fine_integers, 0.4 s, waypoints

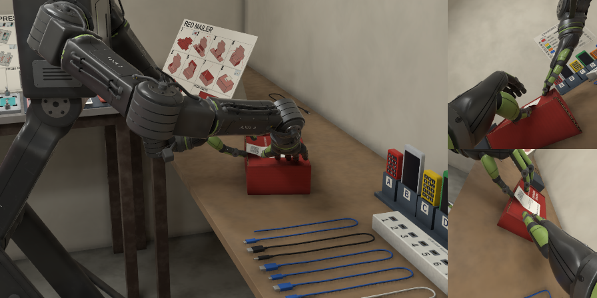R 506 -182 858, 0 3 -100, 17 98 3, 30, tips 55 104 74, 27 144 97, 1 154 101, -18 145 97, -40 123 85. L 439 -48 907, 88 0 -48, -48 0 -88, 34, tips 14 -20 125, 21 -69 125, 4 -68 125, -13 -69 121, -28 -71 109. Base. Camera 356 -1595 1471, 2 94 -35, 100 -2 -1
50613,-18235,85818,-2718,-31276,-442,3025,5521,10370,7425,2674,14380,9660,121,15411,10073,-1792,14530,9746,-4010,12322,8476,43933,-4816,90722,-15691,15582,-9316,3355,1390,-1983,12518,2103,-6855,12538,392,-6822,12494,-1290,-6857,12117,-2798,-7095,10919,0,0,0

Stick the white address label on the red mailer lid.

50461,-18427,85436,-2650,-31190,-25,1533,5488,10386,7440,2665,14376,9665,616,14495,11089,-1766,14482,9767,-4011,12293,8418,44144,-4825,90776,-15688,15570,-9360,2338,1605,-3093,12304,2098,-6792,12535,397,-6815,12490,-1287,-6864,12114,-2792,-7049,10920,-2,-68,-4
